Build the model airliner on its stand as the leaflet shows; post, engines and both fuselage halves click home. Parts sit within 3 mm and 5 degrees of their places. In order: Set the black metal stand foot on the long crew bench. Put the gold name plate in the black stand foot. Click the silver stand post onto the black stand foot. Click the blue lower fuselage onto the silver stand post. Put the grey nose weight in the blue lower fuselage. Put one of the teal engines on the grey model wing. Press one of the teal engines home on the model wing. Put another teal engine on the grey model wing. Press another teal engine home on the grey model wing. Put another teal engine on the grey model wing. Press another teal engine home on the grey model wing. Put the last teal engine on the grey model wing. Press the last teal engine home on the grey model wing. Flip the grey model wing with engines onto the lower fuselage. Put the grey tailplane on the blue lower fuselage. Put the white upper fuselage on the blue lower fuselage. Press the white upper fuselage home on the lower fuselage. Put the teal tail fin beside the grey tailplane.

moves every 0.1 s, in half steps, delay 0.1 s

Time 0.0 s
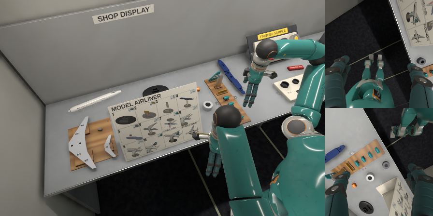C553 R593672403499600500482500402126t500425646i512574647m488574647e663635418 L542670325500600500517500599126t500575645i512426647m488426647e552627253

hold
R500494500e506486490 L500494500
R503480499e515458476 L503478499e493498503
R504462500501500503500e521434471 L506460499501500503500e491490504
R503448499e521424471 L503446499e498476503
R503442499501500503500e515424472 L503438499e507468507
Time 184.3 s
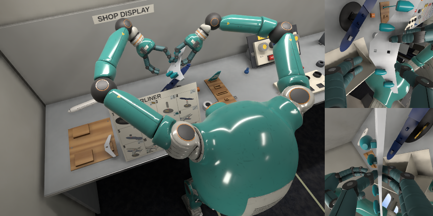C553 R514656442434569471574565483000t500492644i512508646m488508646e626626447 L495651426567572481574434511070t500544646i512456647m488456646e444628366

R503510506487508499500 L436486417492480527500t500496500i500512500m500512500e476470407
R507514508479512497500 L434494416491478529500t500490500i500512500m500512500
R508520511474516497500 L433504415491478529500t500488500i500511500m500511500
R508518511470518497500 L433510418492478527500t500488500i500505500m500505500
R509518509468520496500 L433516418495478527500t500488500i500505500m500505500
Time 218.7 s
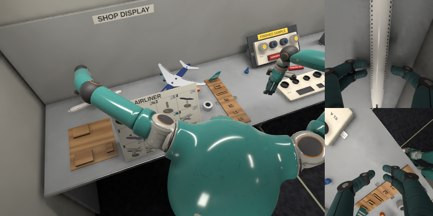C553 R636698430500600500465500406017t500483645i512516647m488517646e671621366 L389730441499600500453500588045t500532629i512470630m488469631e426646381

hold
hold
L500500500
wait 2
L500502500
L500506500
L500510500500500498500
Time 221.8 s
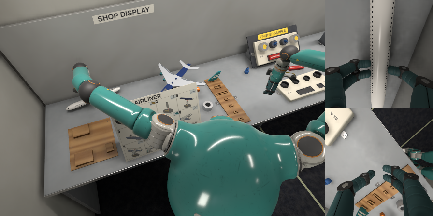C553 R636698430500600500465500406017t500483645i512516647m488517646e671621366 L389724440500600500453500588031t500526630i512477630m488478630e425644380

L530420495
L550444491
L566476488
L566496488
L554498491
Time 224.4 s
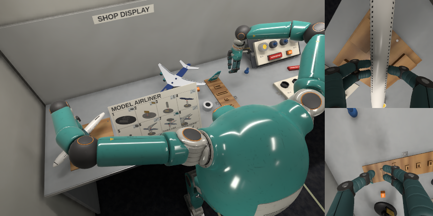C553 R593698474500600500519500402017t500483645i512516647m488517646e655621438 L395710361500600500413500550031t500525630i512477630m488478630e443632308

B508484544
B506489533
B504493521
hold
hold
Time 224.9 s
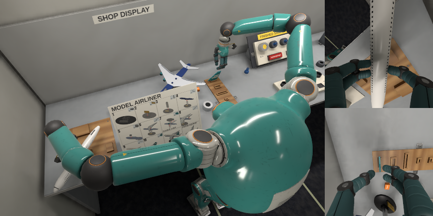C553 R578698482500600500534500406017t500483645i512516647m488517646e645621455 L399710340500600500407500536031t500525630i512477630m488478630e454632295

hold
hold
hold
hold
L505494519
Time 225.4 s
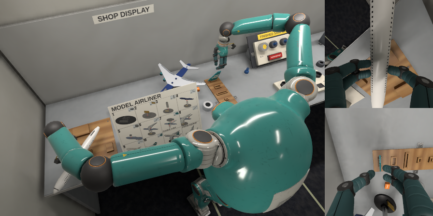C553 R577698481499600500534500406017t500483645i512516647m488517646e645621455 L399710340500600500407500536031t500525630i512477630m488478630e454632295

L510488542
L516482569
L521478586
L522476597
L523472603
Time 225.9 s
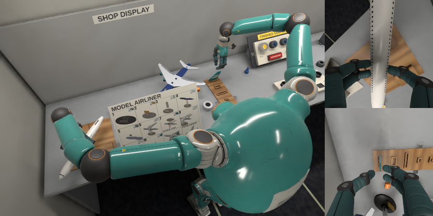C553 R577698481499600500534500406017t500483645i512516647m488517646e645621455 L403706356500600500407500536031t500525630i512477630m488478630e452633301

L524472604
L526470602
L530472603500502500500
L535474600500504500500
L545478597500506500500e503492569
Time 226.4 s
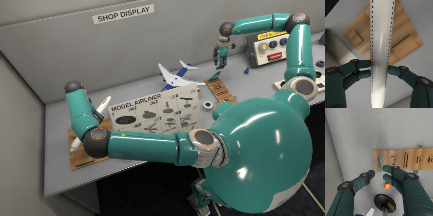C553 R577698481500600500534500406017t500483645i512516647m488517646e645621455 L410699384500600500407500537031t500525630i512477630m488478630e449634319

L553482594502508501500
L562486588502508501500
L572490583500508500500
L578490578500510500500
L582488573502510501500
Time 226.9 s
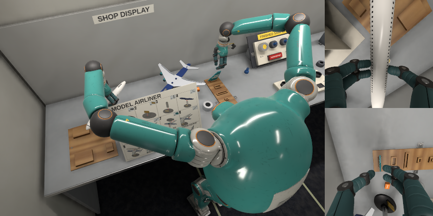C553 R577698481500600500534500406017t500483645i512516647m488517646e645621455 L426695408500600500410500544031t500525630i512477630m488478630e450633336

L586486566502508501500
L589484561500506500500
L592486558500506500500
L594486555500508500500e523486552
L595488551500506500500e526484551
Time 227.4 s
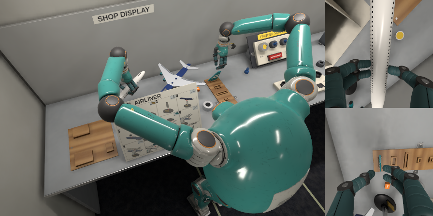C553 R577698481500600500534500406017t500483645i512516647m488517646e645621455 L450691425499600501413499550031t500525630i512477630m488478630e454632350

L599490549500504500500
L600494544500504500500
L600494544500506500500
L600496544
L602498543500504500500
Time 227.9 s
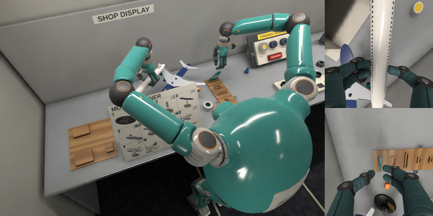C553 R577698481500600500534500406017t500483645i512516647m488517646e645621455 L477689438498600500416498554031t500525630i512477630m488478630e462629364

L600500542500504500500
L598500540500504500500
L591502537
L582506532t500486492i500511496m500510497
L567510525
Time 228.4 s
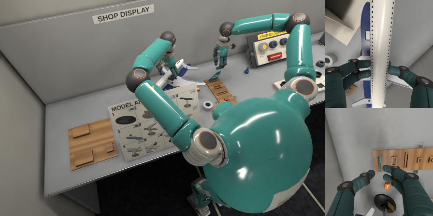C553 R577698481499600500534500406017t500483645i512516647m488517646e645621455 L503690449498600500417498556031t500525630i512477630m488478630e474629379

L551512520
L528516510
L509516505
L500512500
hold
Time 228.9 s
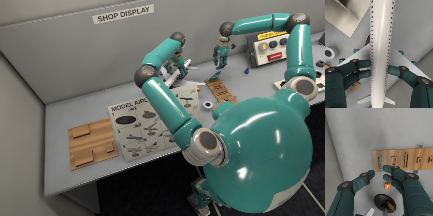C553 R577698481499600500534500406017t500483645i512516647m488517646e645621455 L512694453498600500417498556030t500525630i512477631m488477631e481631385

hold
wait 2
L500502500
L500506497
L500510497498502499500
L500510497
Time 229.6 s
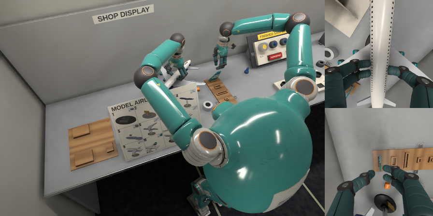C553 R577698481499600500534500406017t500483645i512516647m488517646e645621455 L512695452498600500418498557030t500525630i512477631m488477631e481632385

L500510497501500498500
L500510497501500498500
L500510497
L500510500
L500510500
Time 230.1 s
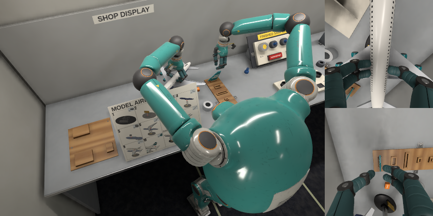C553 R577698481499600500534500406017t500483645i512516647m488517646e645621455 L511698452499600500418499557030t500525630i512477631m488478631e480633385

L500512500
L500498500
L498496499
hold
hold
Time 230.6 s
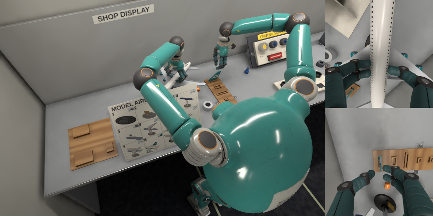C553 R577698482499600500534500406017t500483645i512516647m488517646e645621455 L512698452499600500418499557030t500525630i512477631m488477631e480634385

hold
hold
hold
hold
L498502499
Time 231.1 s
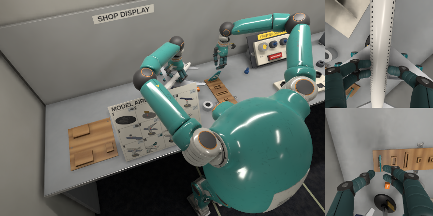C553 R577698481499600500534500406017t500483645i512516647m488517646e645621455 L512698452499600500418499557030t500525630i512477631m488477631e480634385

L498506499
L498510499
L498514499
L498516499
L500500500
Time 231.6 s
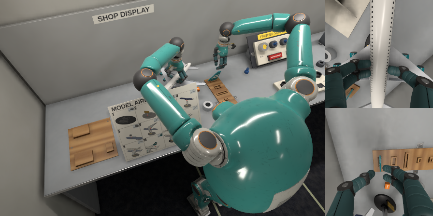C553 R578698481499600500534500406017t500483645i512516647m488517646e645621455 L512700452500600500418499557030t500525629i512477631m488477631e480634385

L498500499
hold
L498500499
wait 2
Lt500488494i500510496m500510496
Lt500494497i500505498m500505498
Lt500501500i500499500m500499500
Lt500502500i500498500m500498500
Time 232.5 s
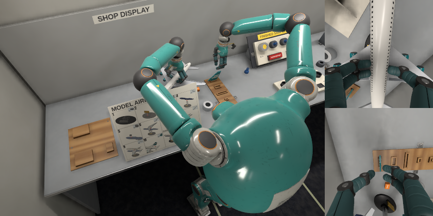C553 R577698481499600500534500406017t500483645i512516647m488517646e645621455 L512700452499600500418499557032t500526630i512477631m488477631e480634385

Lt500503500i500497500m500497500
L498500499t500504500i500496500m500496500
hold
Lt500501500
hold
L500492500t500499500
L500480500t500496500i500502500m500503499
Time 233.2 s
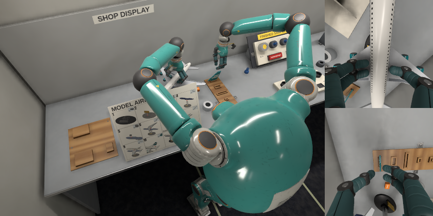C553 R577698481499600500534500406017t500483645i512516647m488517646e645621455 L511700452499600500418499557039t500529630i512473631m488473631e480634385

L498474499t500488500i500511500m500511499
L495478496t500496499i500503499m500503499
L494486495t500501500i500501500m500501500
L492494494501498498500t500497500i500505500m500505500
Lt500493500i500505500m500505500
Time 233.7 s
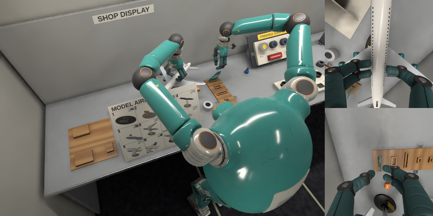C553 R577698481499600500534500406017t500483645i512516647m488517646e645621455 L511695451499600500418499557028t500523629i512477631m488478631e479632384

L497500498t500496500m500505500
Lt500497500i500504500m500504500
Lt500498500
hold
Lt500495497i500506498m500506498
Lt500501500i500501500m500501500
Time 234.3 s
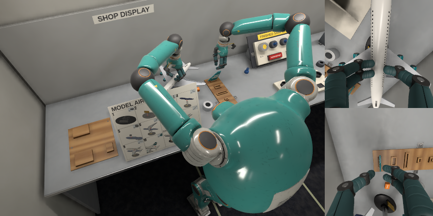C553 R577698481499600500534500406017t500483645i512516647m488517646e645621455 L510694450500600501417500556016t500517630i512484631m488485631e478632383

Lt500500501m500499500
hold
L500504500
L500508500
L500512500
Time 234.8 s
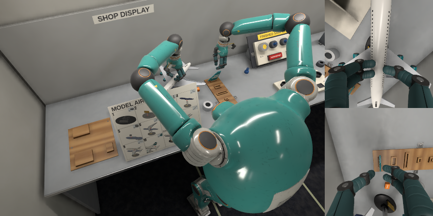C553 R577698481499600500534500406017t500483645i512516647m488517646e645621455 L510695450500600501417500556014t500516630i512485631m488485630e478632383

L500512500
L500512500
L500514500498500499500i500499501
L499518502m500500501
R499502502 L499522502i500498502
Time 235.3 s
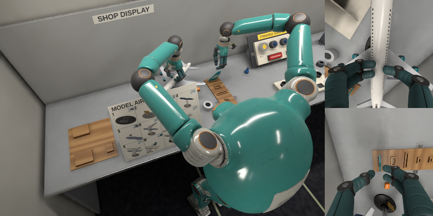C553 R578698481499600500534500406017t500483645i512516647m488517646e645620455 L510696450500600500417500556014t500516630i512486629m488485630e478633383

L500526500i500498503
L500530500i500497503m500499502
L499534502t500498499i500499502m500501501
L499538502t500497499i500500502
L499540502
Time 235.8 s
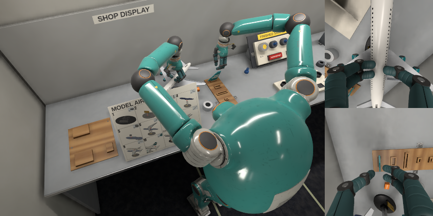C553 R578698481499600500534500406017t500483645i512516647m488517646e645621455 L510697450501600501417500556014t500517628i512486627m488485628e478633383

L499542502
R498502506 L497502503
hold
Li500500502m500501501
hold
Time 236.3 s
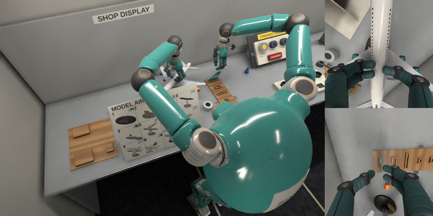C553 R577699482500600500534500406017t500483645i512516647m488517646e644621455 L510697450501600500418501557012t500515628i512486628m488485629e478633384

hold
R500502500
L497504500
L498494499
L497484500
L500476500t500502501i500499501m500500501
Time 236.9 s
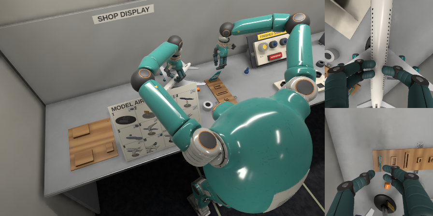C553 R577698481499600500534500406017t500483645i512516647m488517646e645621455 L510696450500600500418500557011t500514628i512486629m488486629e478633383

L500480500
Li500499501m500499501
Lt500501501
hold
R500500500t500498501i500502501m500502501 L500500500
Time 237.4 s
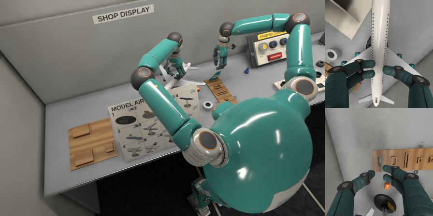C553 R577698481499600500534500406017t500483645i512516647m488517646e645621455 L510692450500600500418500557014t500516629i512485630m488485630e478631383

Rt500485504i500515503m500515504
Rt500468505i500535504m500535505
Rt500453501i500549500m500547501
Rt500456496i500540497m500543496
Ri500528495m500528495
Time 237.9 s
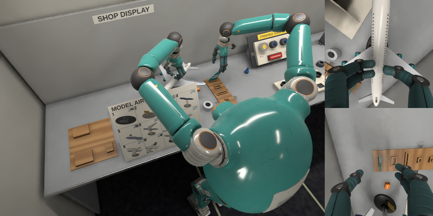C553 R577698481499600500534500406091t500446651i512554651m488554652e645621455 L510692450500600500417500556014t500516629i512485630m488485630e478631383

Rt500486496
Rt500494498m500505498
Rt500498499
hold
R501508498t500508500i500493500m500493500 L497494498
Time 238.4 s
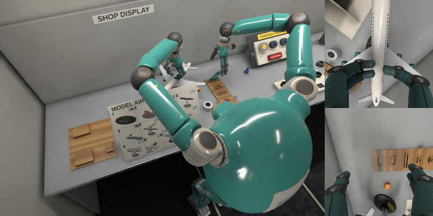C553 R577698481499600500534500406126t500425645i512574647m488573647e645621455 L510692450501600500417500556014t500516629i512485630m488485630e478631383

R501524496t500513500i500488500m500488500 L490476490
R502536494t500512500m500488500 L477462474
R502540494t500509499i500490499m500490499 L459460455
R499534494t500506500i500490500m500489500 L445462441
R501526496t500506500i500489500m500489500 L436462433
